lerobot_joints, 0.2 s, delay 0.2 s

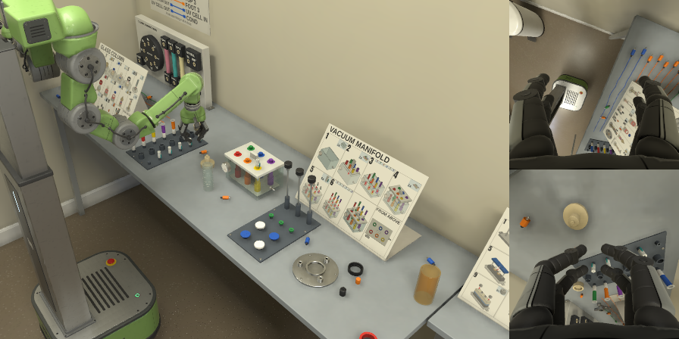R joints -3 -13 49 76 140 135 -24, 484 -127 127, 7 18 -98, -94 34 -1, 20, tips 18 -18 147, 18 18 146, -18 18 147, -18 -18 147. L joints 85 10 78 27 114 155 -133, 121 687 284, 0 -1 -100, 95 32 0, 126, tips 18 74 147, 18 -74 147, -18 -74 147, -18 74 147. Torso joints 787. Base. Camera -418 -1652 1204, 51 64 -58, 78 -62 0
{"right_j1.pos": -3.3, "right_j2.pos": -13.5, "right_j3.pos": 49.0, "right_j4.pos": 76.1, "right_j5.pos": 140.2, "right_j6.pos": 135.4, "right_j7.pos": -23.7, "right_grip.pos": 16, "right_thumb_x.pos": 18.0, "right_thumb_y.pos": -17.9, "right_thumb_z.pos": 146.7, "right_index_x.pos": 18.4, "right_index_y.pos": 18.3, "right_index_z.pos": 146.5, "right_middle_x.pos": -18.4, "right_middle_y.pos": 17.9, "right_middle_z.pos": 146.6, "right_ring_x.pos": -18.4, "right_ring_y.pos": -17.9, "right_ring_z.pos": 146.6, "left_j1.pos": 85.3, "left_j2.pos": 10.3, "left_j3.pos": 78.1, "left_j4.pos": 26.9, "left_j5.pos": 113.6, "left_j6.pos": 155.3, "left_j7.pos": -132.8, "left_grip.pos": 100, "left_thumb_x.pos": 18.4, "left_thumb_y.pos": 74.0, "left_thumb_z.pos": 146.6, "left_index_x.pos": 18.4, "left_index_y.pos": -74.1, "left_index_z.pos": 146.5, "left_middle_x.pos": -18.4, "left_middle_y.pos": -74.1, "left_middle_z.pos": 146.5, "left_ring_x.pos": -18.4, "left_ring_y.pos": 74.1, "left_ring_z.pos": 146.5, "t1.pos": 787.2, "forward.pos": 0.0, "left.pos": 0.0, "turn_left.pos": 0.0}

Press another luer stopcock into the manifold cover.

{"right_j1.pos": -16.8, "right_j2.pos": -22.4, "right_j3.pos": 45.9, "right_j4.pos": 85.7, "right_j5.pos": 144.5, "right_j6.pos": 127.3, "right_j7.pos": -5.8, "right_grip.pos": 16, "right_thumb_x.pos": 18.0, "right_thumb_y.pos": -17.3, "right_thumb_z.pos": 146.6, "right_index_x.pos": 18.4, "right_index_y.pos": 18.0, "right_index_z.pos": 145.9, "right_middle_x.pos": -18.4, "right_middle_y.pos": 18.0, "right_middle_z.pos": 146.5, "right_ring_x.pos": -18.4, "right_ring_y.pos": -18.0, "right_ring_z.pos": 146.7, "left_j1.pos": 85.3, "left_j2.pos": 10.3, "left_j3.pos": 78.0, "left_j4.pos": 27.0, "left_j5.pos": 113.7, "left_j6.pos": 155.2, "left_j7.pos": -132.7, "left_grip.pos": 100, "left_thumb_x.pos": 18.4, "left_thumb_y.pos": 74.0, "left_thumb_z.pos": 146.6, "left_index_x.pos": 18.4, "left_index_y.pos": -74.1, "left_index_z.pos": 146.5, "left_middle_x.pos": -18.4, "left_middle_y.pos": -74.1, "left_middle_z.pos": 146.5, "left_ring_x.pos": -18.4, "left_ring_y.pos": 74.1, "left_ring_z.pos": 146.5, "t1.pos": 787.8, "forward.pos": 0.1, "left.pos": 0.0, "turn_left.pos": 0.0}
